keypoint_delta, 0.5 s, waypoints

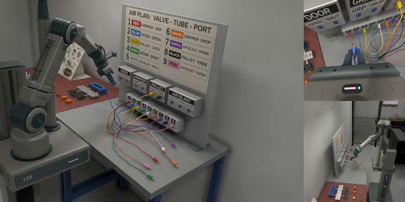R -182 591 1600, 44 86 25, 50 -1 -87, 14. Base. Camera 1686, 3 40 92, 100 -8 0

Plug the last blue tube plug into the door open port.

R481514589489499507481500537 B500500500
